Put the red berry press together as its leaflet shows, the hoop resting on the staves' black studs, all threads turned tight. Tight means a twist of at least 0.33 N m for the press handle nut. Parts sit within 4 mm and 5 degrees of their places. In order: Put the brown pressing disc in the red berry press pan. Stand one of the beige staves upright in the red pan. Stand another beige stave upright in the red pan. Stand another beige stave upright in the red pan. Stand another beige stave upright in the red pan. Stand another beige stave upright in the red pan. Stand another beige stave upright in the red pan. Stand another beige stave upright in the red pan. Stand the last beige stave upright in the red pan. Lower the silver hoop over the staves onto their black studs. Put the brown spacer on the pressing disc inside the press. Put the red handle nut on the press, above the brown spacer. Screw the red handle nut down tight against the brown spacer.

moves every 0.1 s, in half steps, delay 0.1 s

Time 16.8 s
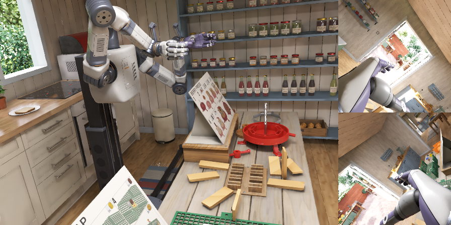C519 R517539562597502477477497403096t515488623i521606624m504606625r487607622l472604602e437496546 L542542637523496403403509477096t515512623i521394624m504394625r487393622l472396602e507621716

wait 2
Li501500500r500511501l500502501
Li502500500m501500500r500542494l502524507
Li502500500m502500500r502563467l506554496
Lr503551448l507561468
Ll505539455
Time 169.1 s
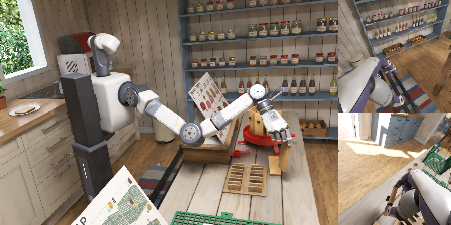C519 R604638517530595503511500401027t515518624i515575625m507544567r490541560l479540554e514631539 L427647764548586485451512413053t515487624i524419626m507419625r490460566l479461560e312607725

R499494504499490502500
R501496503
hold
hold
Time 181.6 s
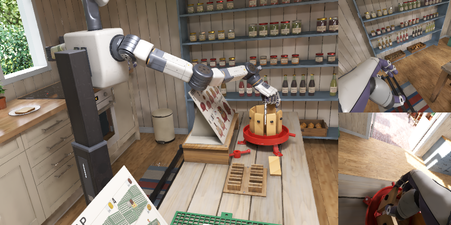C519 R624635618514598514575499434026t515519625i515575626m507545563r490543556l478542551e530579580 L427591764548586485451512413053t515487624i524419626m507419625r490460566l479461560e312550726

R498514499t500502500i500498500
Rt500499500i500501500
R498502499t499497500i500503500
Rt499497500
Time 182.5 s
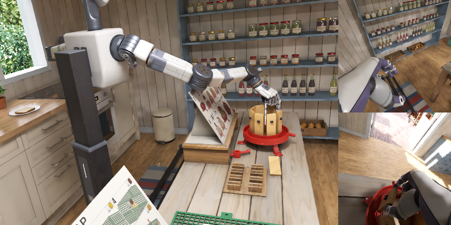C519 R624637618514598514575499434030t517517625i515579626m507545563r490543556l478542551e529579581 L427591764548586485451512413053t515487624i524419626m507419625r490460566l479461560e312550726

R501462496t497492499i500504500m500499502r500499501l500499501
R510452476500496500500t499494499m500499505r500499504l500500503
R520456452500492500500t501498500i500503500m500498507r500499504l500499504
R532462424500488500500m500499507e505468451
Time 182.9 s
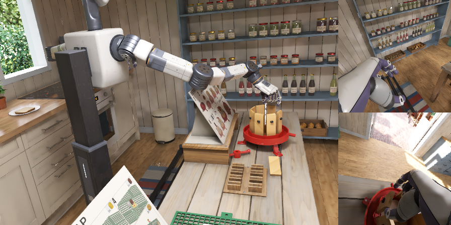C519 R624631616513598514575499434038t514510624i515582626m507544565r490542558l478541552e530577578 L427591764548586485451512413053t515487624i524419626m507419625r490460566l479461560e312550726

R538468407500486500500m500500506r500498504l501498505e504464447
R537472396500486500500r500498504l501498503
R529482396499484502500t500501500l501499503
R512504395500482500500m500500501r500500502
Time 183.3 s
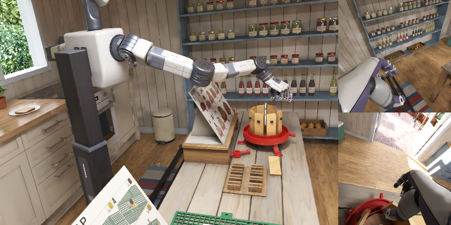C519 R631624598512598515581499442037t515511625i515583626m507543573r490540563l478539558e531571568 L427591764548586485451512413053t515487624i524419626m507419625r490460566l479461560e312550726

R490532398500480500500l500500502
R471556411500480500500r500501502l500500501
R458570428500482500500
R447580443500484500500
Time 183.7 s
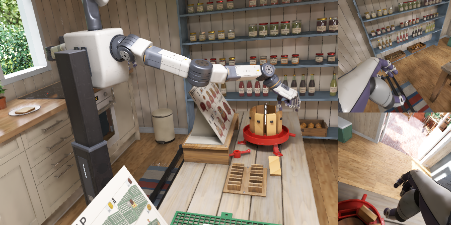C519 R631629578509598516589499454037t515511625i515583626m507543574r490540565l478539560e527568554 L427591764548586485451512413053t515487624i524419626m507419625r490460566l479461560e312550726

R442584450500484500500
R441586456499486502500
R441586456499486502500
R442586458500486500500e480504477
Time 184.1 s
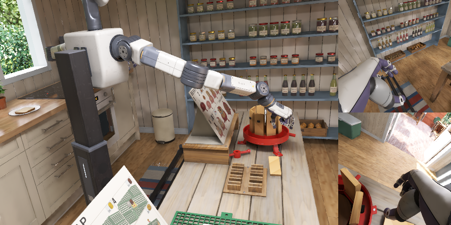C519 R619646566507598517593499464037t515511625i515583626m507543574r490540566l478539560e520567543 L427591764548586485451512413053t515487624i524419626m507419625r490460566l479461560e312550726

R445584462500486500500
R458574472499490502500
R474560483499494502500
R492532493500496500500
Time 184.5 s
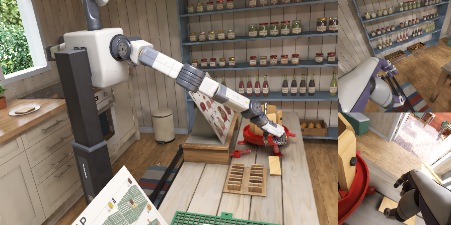C519 R608664559505598517596500473037t515511625i515583626m507543574r490540566l478539560e516570540 L427591764548586485451512413053t515487624i524419626m507419625r490460566l479461560e312550726

hold
hold
hold
hold
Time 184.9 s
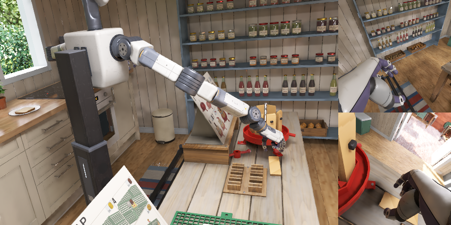C519 R607668558505598517597500475037t515511625i515583626m507543574r490540566l478539560e515572541 L427591764548586485451512413053t515487624i524419626m507419625r490460566l479461560e312550726

hold
R500520500 L500500500
R501540503
R501552504
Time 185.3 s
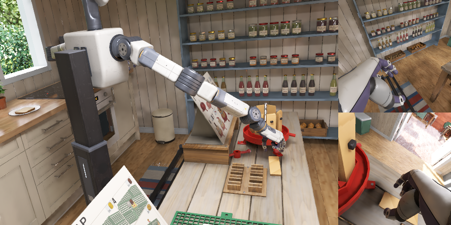C519 R607669558505598517597500475037t515511625i515583626m507543574r490540566l478539560e515574541 L427591764548586485451512413053t515487624i524419626m507419625r490460566l479461560e312550726

R503548505t500504500i500496500
R501538504
R501524503t500504500i500496500
R500512500t500504500i500495500
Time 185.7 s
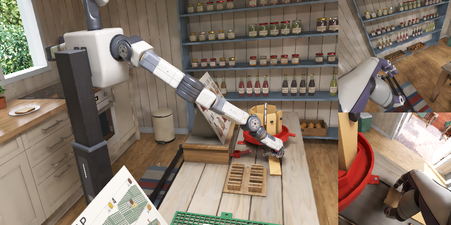C519 R607679559504598517597500475033t515514625i515580626m507543574r490540566l478539560e515583549 L427591764548586485451512413053t515487624i524419626m507419625r490460566l479461560e312550726

Rt500504500i500495500
Rt500504500i500494500
Rt500500499i500498500
R502502501t500505499i500495499m500500499r500500498l500500499
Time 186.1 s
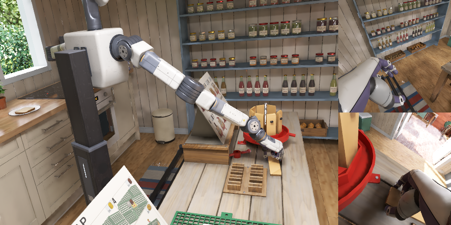C519 R607680559505598517597500475027t515517625i515575626m507543574r490540566l478539560e515584551 L427591764548586485451512413053t515487624i524419626m507419625r490460566l479461560e312550726

R500500500m500500497r500500497l501500497
R499492497t500507500i500495499
R498482493m500500497r500500497l501500497
R497466489498502499500m500500497r500500497
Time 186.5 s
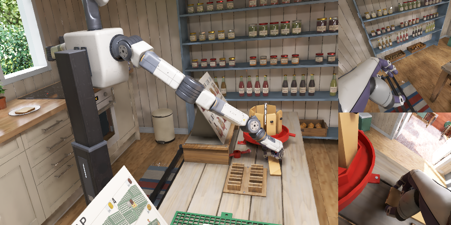C519 R607679558505598517597500475027t515517624i515575625m507543571r490540563l479539557e515584550 L427591764548586485451512413053t515487624i524419626m507419625r490460566l479461560e312550726

R497450484t500505499i501494499m500500497l500501498
R497430478497502501500
R495420475497504501500r499501499
R499414477497510501500
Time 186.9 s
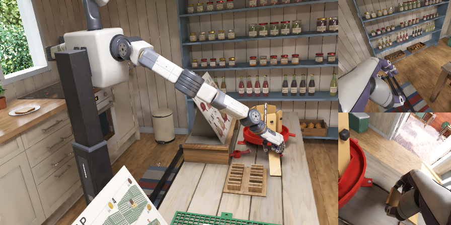C519 R606668554505599515596500473027t515517624i515574625m507543568r490540561l479540555e515574541 L427591764548586485451512413053t515487624i524419626m507419625r490460566l479461560e312550726

R501416477499516502500
R507424479499524502500
R512438483499530502500
R517450485499536502500
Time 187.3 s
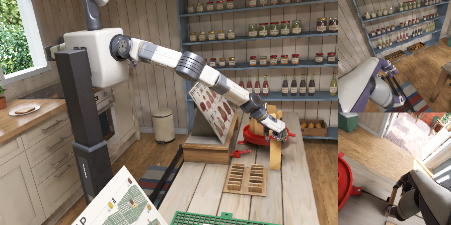C519 R607651550506599514592500460027t515517624i515574625m507543568r490541560l479540555e517556535 L427591764548586485451512413053t515487624i524419626m507419625r490460566l479461560e312549726

R519460485499538502500
R521470488498540499500
R522474490498540499500
R523478493500540500500
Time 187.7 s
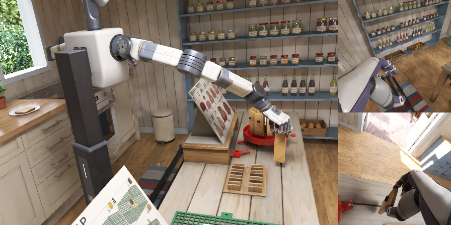C519 R612643547509599511577500436027t515517624i515574625m507543568r490541560l479540555e519554536 L427591764548586485451512413053t515487624i524419626m507419625r490460566l479461560e312550726

R523480493500540500500
R521482494500538500500
R518484495500534500500
R514486496500528500500
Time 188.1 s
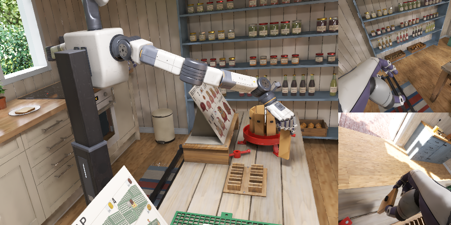C519 R616639545512599509559500419027t515517624i515574625m507543568r490541560l479540555e520563540 L427591764548586485451512413053t515487624i524419626m507419625r490460566l479461560e312550726

R511490497500522500500
R507492498498516499500
R504496499498510499500
hold
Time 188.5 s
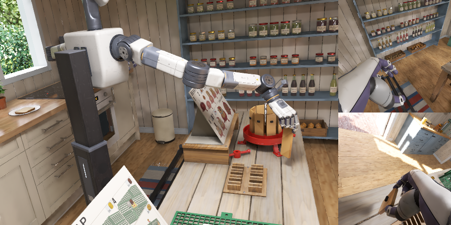C519 R619637545513599506543500410027t515517624i515574625m507543568r490541560l479540555e522567546 L427591764548586485451512413053t515487624i524419626m507419625r490460566l479461560e312550726

R500500500
hold
hold
B503501499
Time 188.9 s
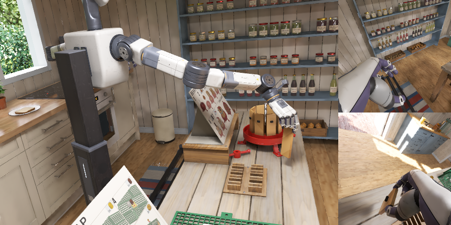C519 R619637545513599506543499410027t515517624i515574625m507543568r490541560l479540555e523567547 L427591764548586485451512413053t515487624i524419626m507419625r490460566l479461560e312550726

B512505495
B526511489
B539516483
B548521479
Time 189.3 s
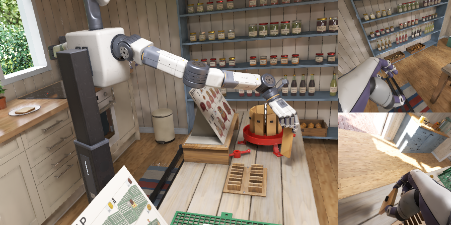C519 R619637546514599506541500409027t515517624i515574625m507543568r490541560l479540555e523567550 L432590769548586484450513415053t515487624i524419626m507419625r490460566l479461560e316549732

R505500510 B554524477
B556526476
B553526477
B547524479
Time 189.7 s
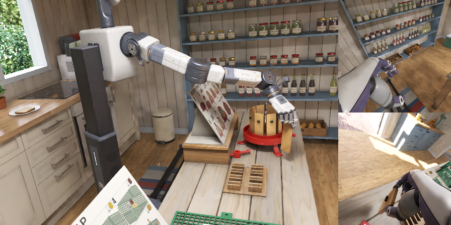C519 R622637557514599504534499406027t515517624i515574625m507543568r490541560l479540555e526567565 L451591792546586480444512418053t515487624i524419626m507419625r490460566l479461560e331550760

B538520483
B527514487
B514508493
hold
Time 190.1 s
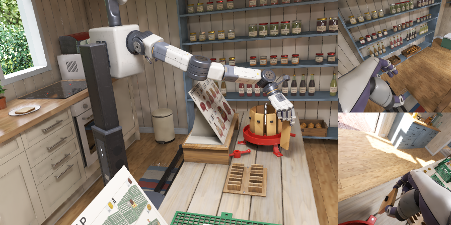C519 R624637563514599503530499405027t515517624i515574625m507543568r490541560l479540555e528567577 L463591806545586478440511421053t515487624i524419626m507419625r490460566l479461560e344550782

hold
Rt501506500i500496500m500501499r500501499
hold
hold
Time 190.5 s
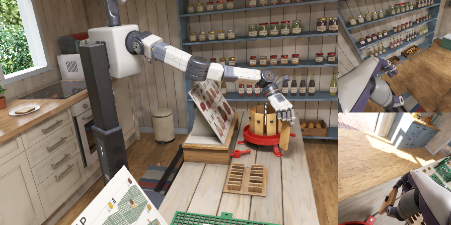C519 R623637562514599504530500405027t515517624i515575625m507544567r490541560l479540555e528567578 L463590805546586479440512421053t515487624i524419626m507419625r490460566l479461560e344550783

hold
hold
Ri501494499
hold
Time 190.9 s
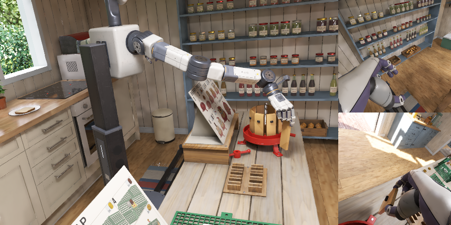C519 R623637563514599504530499405027t515518625i515575626m507544567r490542560l479540555e528567578 L463591806545586478440512421053t515487624i524419626m507419625r490460566l479461560e344550784

hold
R505494506
R511486512500502500500
R517476520501504498500
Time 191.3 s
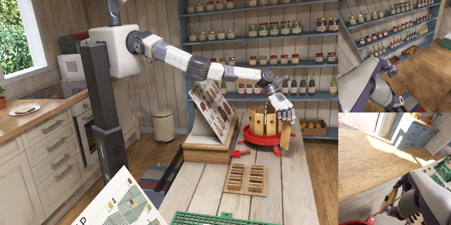C519 R624636563514599504530499405027t515518625i515575625m507544567r490542560l479540555e528567578 L464591806545586478440512421053t515487624i524419626m507419625r490460566l479461560e344550784

R525468527501506498500
R534458538501506498500
R541452549501508496500
R545450558501510496500
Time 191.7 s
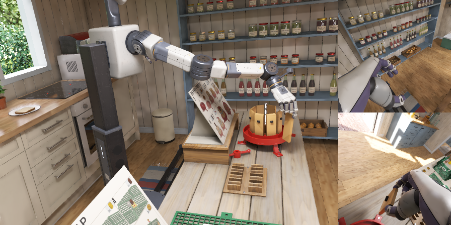C519 R630629570515599504526500403027t515518625i515575625m507544567r490542560l479540555e532568584 L463591806545586479440512421053t515487624i524419626m507419625r490460566l479461560e344550784

R544454566501512498500
R542462574501512498500
R535474580501512498500
R526492584499512497500
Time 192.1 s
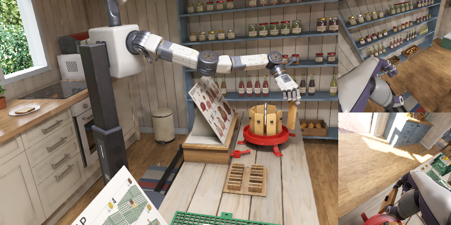C519 R638620584518598503518500402027t515518625i515575625m507544567r490542560l479540555e541567598 L463591806545586478440512421053t515487624i524419626m507419625r490460566l479461560e344550784

R513504584499512497500
R497512577501512498500
R482516564500510500500
R469520545500508500500
